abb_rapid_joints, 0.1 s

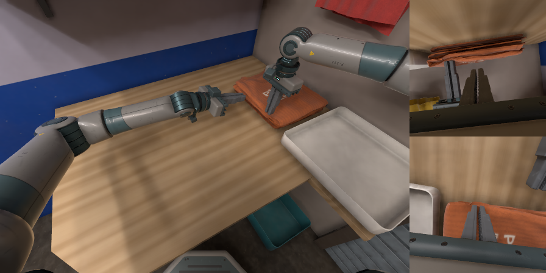R joints 91 41 -94 90 -90 86 -70, 672 -260 865, 2 1 -100, 87 48 2, 6. L joints 64 23 -80 96 38 -19 29, 708 -144 901, 47 -84 -26, 87 49 1, 5. Torso joints 628. Base. Head 0 50. Camera 134 -1 1349, 64 0 -77, 0 -100 0
T_ROB_R: MoveAbsJ [90.7,40.6,-93.8,89.7,-90.3,85.6,-69.8], vmax, fine, tool0;
T_ROB_R: g_MoveTo 5.8;
T_ROB_L: MoveAbsJ [64.3,23.4,-79.7,96.0,37.9,-19.1,29.3], vmax, fine, tool0;
T_ROB_L: g_MoveTo 4.8;
Set_torso [628.3];
Set_base [0.0,0.0,0.0];
Set_head [0.0,50.0];

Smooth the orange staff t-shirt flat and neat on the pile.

T_ROB_R: MoveAbsJ [89.7,40.5,-94.1,89.5,-91.1,84.5,-69.9], vmax, fine, tool0;
T_ROB_R: g_MoveTo 7.9;
T_ROB_L: MoveAbsJ [64.4,23.4,-79.7,95.9,37.9,-19.1,29.2], vmax, fine, tool0;
T_ROB_L: g_MoveTo 7.4;
Set_base [-0.1,0.1,0.0];
